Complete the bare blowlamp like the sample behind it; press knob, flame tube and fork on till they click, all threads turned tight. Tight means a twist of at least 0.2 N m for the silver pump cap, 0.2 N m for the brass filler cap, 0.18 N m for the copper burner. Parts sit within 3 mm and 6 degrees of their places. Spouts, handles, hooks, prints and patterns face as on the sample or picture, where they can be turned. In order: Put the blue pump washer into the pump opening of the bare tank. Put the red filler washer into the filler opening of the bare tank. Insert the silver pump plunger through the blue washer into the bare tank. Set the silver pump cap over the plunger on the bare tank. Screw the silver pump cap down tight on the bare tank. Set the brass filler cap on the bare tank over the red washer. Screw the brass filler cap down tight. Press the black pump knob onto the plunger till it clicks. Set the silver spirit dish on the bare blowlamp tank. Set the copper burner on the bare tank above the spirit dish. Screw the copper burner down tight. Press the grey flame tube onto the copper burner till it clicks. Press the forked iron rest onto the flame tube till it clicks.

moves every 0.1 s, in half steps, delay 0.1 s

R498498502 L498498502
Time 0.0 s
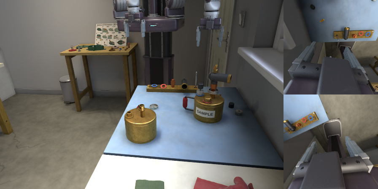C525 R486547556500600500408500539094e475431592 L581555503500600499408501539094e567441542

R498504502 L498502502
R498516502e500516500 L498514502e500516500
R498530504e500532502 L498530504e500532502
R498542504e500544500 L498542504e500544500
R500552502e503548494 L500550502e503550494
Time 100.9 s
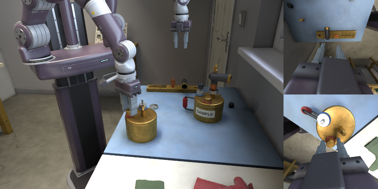C525 R482596414500600500574500432038e442484432 L548557512501600499407501538039e492457513

R496500500500380500500
R496500500500380500500
R498498500500378500500
R498498500500380500500e494504503
R498498500500388500462
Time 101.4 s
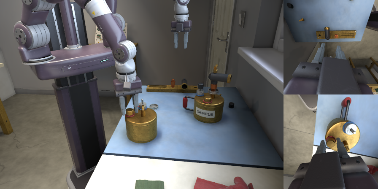C525 R481596414500600500596500527038e442484432 L548557512501600499407501538039e492457513

R498498500500430500500
R498496500500474498500
hold
R498496500500510500500
R498498500500550500500
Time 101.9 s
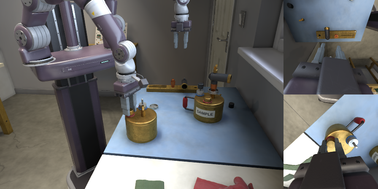C525 R481596415500600500560500580028e441484433 L548557512501600499407501538039e491458513

R498498500500594500500
R498500500500616500500
R498502500500620498500
R498502500500620498500
R498502500500620500500
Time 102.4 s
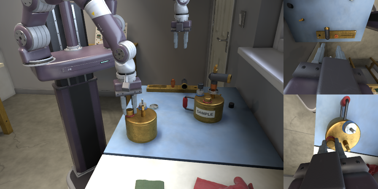C525 R481596414500600500599500512028e441485433 L547557512501600499407501538039e491458513

R500502500500620500500
R500502500500620498500
R500502500500620498500
R500502500500620498500
R500502500500620498500
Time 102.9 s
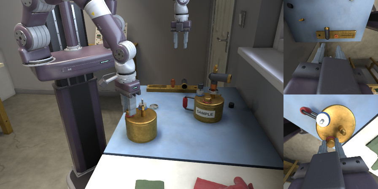C525 R481597415499600500554500416028e442485433 L547557512501600499407501538039e491458513

R500502500500622498500
R500502500500620498500
R500502500500620498500
R500502498500620498500
R500502498500620500500
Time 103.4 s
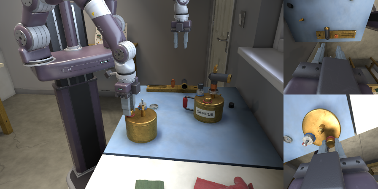C525 R481597415500600500448500415028e441485433 L547557512501600499407501538039e491458513

R500502498500618500500
R500502498498620498500
R500502498498620500500
R500502498500620500500
R500502498500620500500
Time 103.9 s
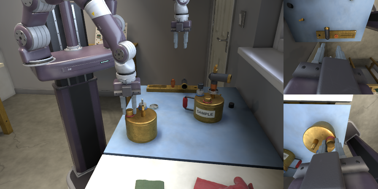C525 R481597415500600500401500510028e442485433 L547557512501600499407501538039e491458513

R498502498500620500500
R498500498500620500500
R498500498500620500500
R498498498500620498500
R498496498500614498500
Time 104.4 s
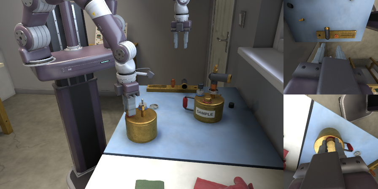C525 R482597415500600500465500594028e442485433 L548557512501600499407501538039e491458513

R498496500500570500500
R498496500500526500510
hold
hold
hold
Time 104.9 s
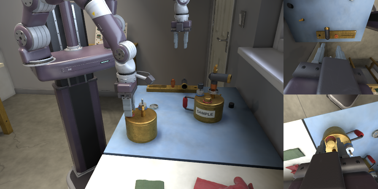C525 R482596414500600500519500598038e442484433 L548557512501600499407501538039e491458513

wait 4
R496500500
hold
R496498500
hold
hold
R496498500500450500500 L489508489500498502467
R496498500500400500500 L479520474498492502500
R498498500500382500500 L471530457492478503500
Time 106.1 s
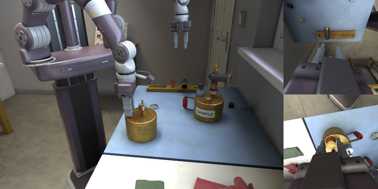C525 R481596415500600500505500600038e442484433 L547558511500600499407500537039e491459513

R498500500500380500500 L464536446484462504500
R498500500500380500500 L463538442476448505500
R496498500500380500500e498500500 L465540441472440503500e514496496
R496498500500380500500 L467538441472436499500
R498498500500380500500 L467538441472442497500
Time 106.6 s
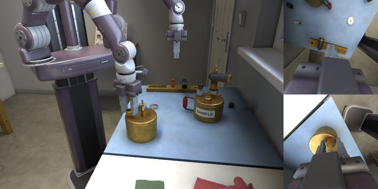C525 R481596415500600500412500548038e441484433 L539568497500599484400500501001e492460511

R498500500500380500500 L462542434469470495500
R498498500500380500500 L456546426465500492500e501540494
R496498500500380500500 L453550421461520492500
R498498500500380500500 L453552419461530492500e527560491
R498498500500380500500 L451548419459534494500
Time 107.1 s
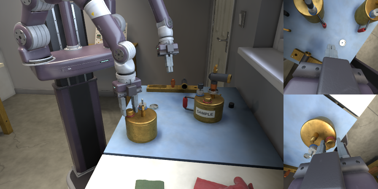C525 R481597415500600500418500442038e441485433 L529581479507590457402499482001e492468509

R498498500500380502500 L449548419459534496500
R498498500500380502500 L447548419460534498500
R496498502500380500500 L443548420460534500500
R496498500500380500500 L443550422468532502500
R498498500500380500500 L446550428478530502500
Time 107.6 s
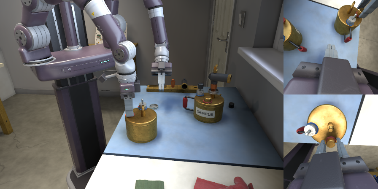C525 R481596415500600500517500401038e441485433 L515595456489569429401499514001e502489503

R498500500500378500500 L448550431488528501500
R496500500500380500500 L453546441496524500500
R496498500500380500500 L460538452498520498500
R498498500500380500500 L470528463498516498500
R498498502500378500500 L481518476
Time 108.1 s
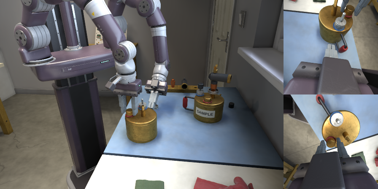C525 R481597414499600500596501472038e441485433 L502608439470562427407499538001e505505490

R498498500500380498500 L491508487500504498500
R498498500500382498500 L494502497
R496498500500390500462
R496498500500430500500 L498498500500500500500
R498498500500472500500
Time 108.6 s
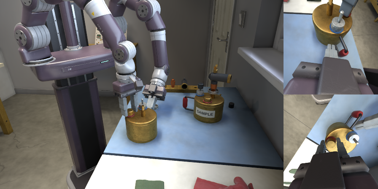C525 R481597415500600500569500572038e441485433 L500611436467562429409500542001e504508487

hold
R498498500500510500500
R498500500500552500500
R498502500500596498500
R498502500500614500500
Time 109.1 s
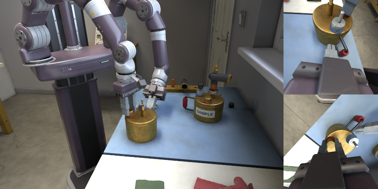C525 R481597415500600500572500570028e441485433 L500611436467562429409500542001e505508487

R498504500500620500500
R498504500500622500500
R498504500500622500500
R498504500500620500500
R498504500500620500500
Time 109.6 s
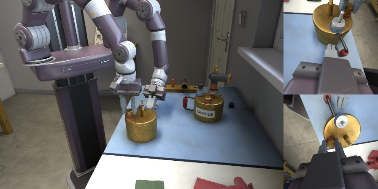C525 R481597415500600500595500468028e441485433 L500611436467562429409500542001e505508487

R496504500500620500500
R496504500500622500500
R496504500500620500500
R496504500500620500500
R496504500500620500500
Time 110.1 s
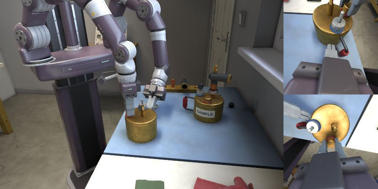C525 R481597414500600500512500401028e441485433 L500611436467562429409500542001e505508487

R496504500500622500500
R496504502500620500500
R496504502500620500500
R496504502500620500500
R496504502500622500500
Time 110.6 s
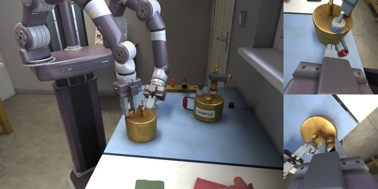C525 R481597414500600500416500445028e442485433 L500611436467562429409500542001e505508487

R496504502500622500500
R498504502500622500500
R498504502500620500500
R498504502500620500500
R498502502500620500500
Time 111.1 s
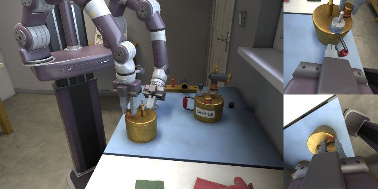C525 R481597414500600500415500552028e442485432 L500611436467562429409500542001e505508487

R498502502500620500500
R498500502500620500500
R498498502500614500500
R498498502500572500500
R498498500500524500510
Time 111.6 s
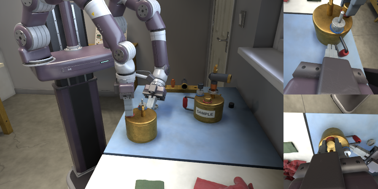C525 R481597414500600500508500600028e442485433 L500611436467562429409500542001e505508487

R498498500500504500500
hold
hold
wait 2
R498500502500452500500
R498498502500404500500
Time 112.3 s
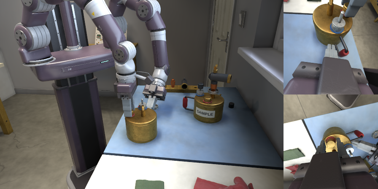C525 R481597414500600500519500598038e442484433 L500611436467562429409500542001e505508487

R498498500500386500500
R498498500500384500500
R496498500500382500500
R496498500500382500500
R498500500500384500500
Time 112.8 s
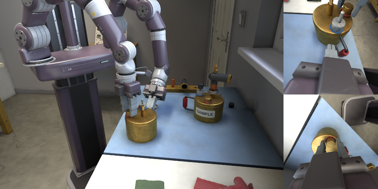C525 R481597415500600500427500569038e442484433 L500611436467562429409500542001e505508487

R498500500500384500500
R498498500500384500500
R498498500500384500500
R498498500500386500500
R496498500500384500500
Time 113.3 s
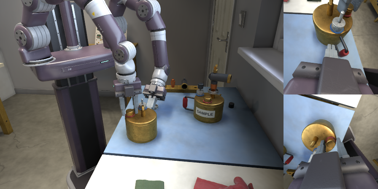C525 R481597415500600500405500468038e442484433 L500611436467562429409500542001e505508487

R496498500500384500500
R498498500500392500492
R498498500500432500500
R498498500500476500492
hold
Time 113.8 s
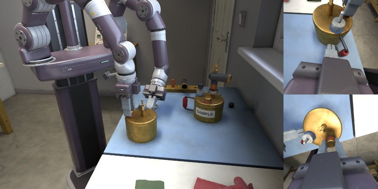C525 R481597415500600500470500405030e442484433 L500611436467562429409500542001e505508487

R498498500500506500500
R498500500500540500500 L492498503
R498500500500576500492 L487498506
R498502500500592500500 L485498508
R498504500500596500500 L485498508
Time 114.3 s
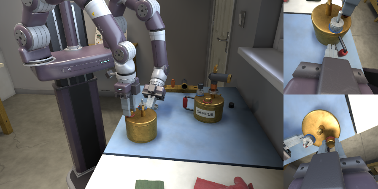C525 R481597415500600500446500416028e442484432 L499611436467562429409500542001e504508487

R498504500500596500500 L487500506
R498504500500594500500 L490500503
R498504500500594500500e504504500 L492498503e491502505
R498504500500588500500 Le492502505
R498504500500556500500 L496498500
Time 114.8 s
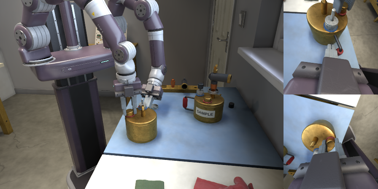C525 R481597415500600500401500489028e442484432 L496611438467562429409500542001e502508488

hold
hold
hold
R498502500500514500500
R498502500500526500500
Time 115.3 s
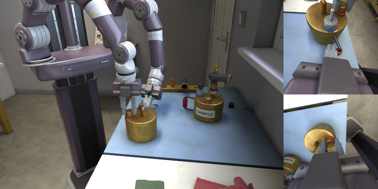C525 R481597415500600500401500514028e442484432 L496611438467562429409500542001e502508488

R498502500500530500500
R498500500500532500500
R498500500500532500500
R498498500500532500500
R498498500500532500500
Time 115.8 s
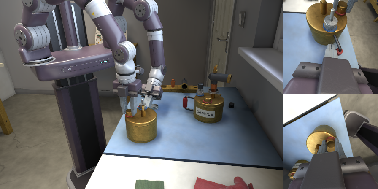C525 R481597415500600500409500541028e442484432 L496611438467562429409500542001e502508488

R498498500500532500500
R498498500500532500500
R498498500500534498500
R498498500500536498500
R498498500500534500500
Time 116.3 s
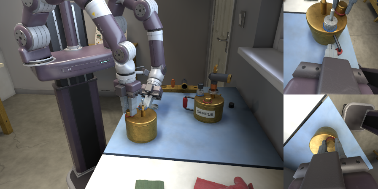C525 R481597415500600500425500566028e442484432 L496611438467562429409500542001e502508488

R498498500500534500500
R498498500500534498500
R498498500500524498500
hold
hold
